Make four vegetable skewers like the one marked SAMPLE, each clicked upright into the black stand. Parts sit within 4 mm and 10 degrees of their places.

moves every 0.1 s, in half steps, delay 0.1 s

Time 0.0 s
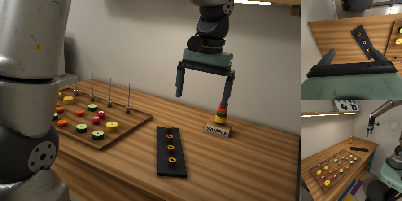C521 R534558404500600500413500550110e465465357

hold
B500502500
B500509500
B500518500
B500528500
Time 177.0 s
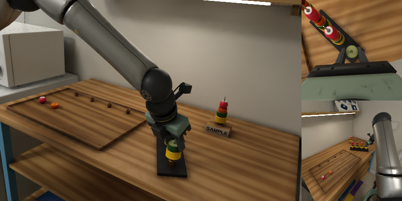C521 R523595410534587537573500432036e427499407

R500502500500500500517
hold
hold
hold
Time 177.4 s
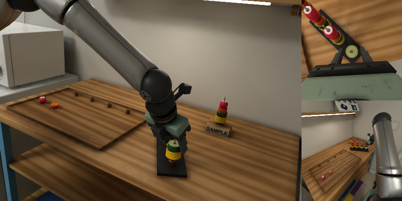C521 R523595410534587537573500432053e427499407

R499498499
R490488490
R477478483
R456472487
R438472500
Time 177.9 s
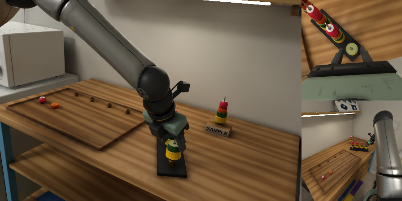C521 R522594409534587537573500432053e425497406

R424478525500494500500
R418488551500488500500
R416496566500484500500
R416498572499482501500
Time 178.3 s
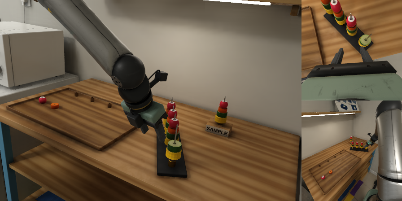C521 R505588413533586538576500435053e413485407

R418500571500480503500
R419500572501478501500
R419500572500476500500
R421500571499476501500
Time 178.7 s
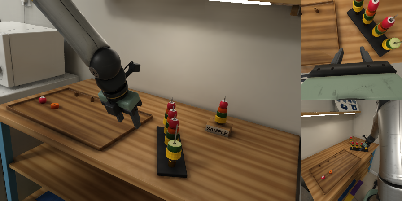C521 R487588429527586543585500447053e403478409

R419500572500476503500
R419500572501476501500
R419500572500476500500
R421500571500476500500
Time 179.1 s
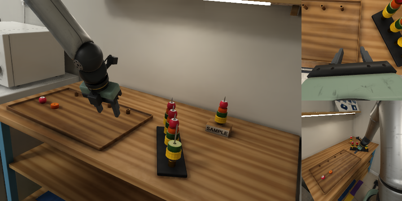C521 R469588445518587547593500464053e394473412

R419498572500474500500
R419498572500474500495
R419500572501476501500
R418500571501476501500
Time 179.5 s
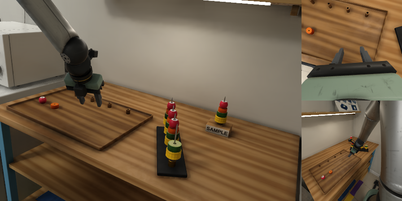C521 R451588461509587549598499482048e387470414

R419500569500478500500
R421500571500480500500
R419500572499480501500
R419500572500482500500
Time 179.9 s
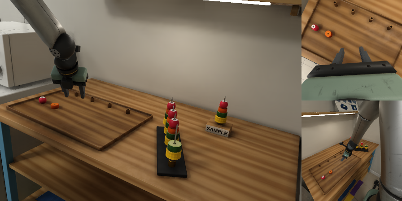C521 R433588477501587550600500499048e381469417

R421502571501484501500
R424508568501488501500
R431522561500494500500e503508523
R443536548500498500500
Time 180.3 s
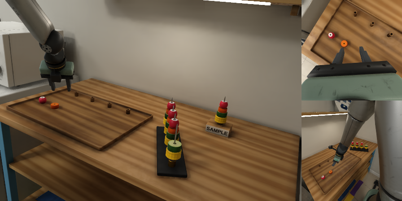C521 R415589493494587550599500511048e378469421

R467542530
R482540516
R493528504
R499516501
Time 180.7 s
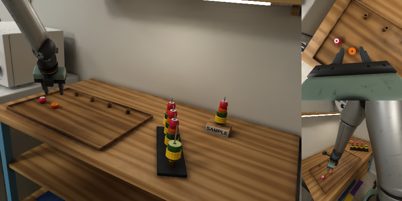C521 R407596500494587549599500512048e382472427

R501508501
hold
hold
hold
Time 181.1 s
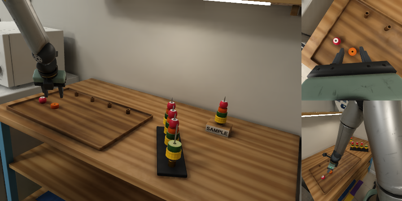C521 R406600500494587550599500512048e385474428

R500520500
R501538499
R503542500
R501536499
